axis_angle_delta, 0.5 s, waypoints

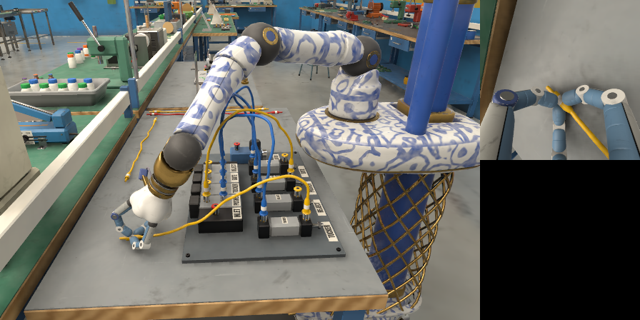R 665 354 806, 52 -4 -85, -85 6 -52, 9, tips 0 -12 130, 12 5 132, -12 5 132. Base. Camera 457 984 1309, -5 -89 -45, -100 6 -1

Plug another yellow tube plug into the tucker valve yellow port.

position: 0.0 0.0 3.0; rotation: -0.30 0.60 -0.74 0.1; gripper: 0.0; thumb: 0.0 0.2 0.0; index: -0.8 -0.2 -0.5; middle: 0.9 -0.2 -0.5
base: 0.0 0.0 0.0
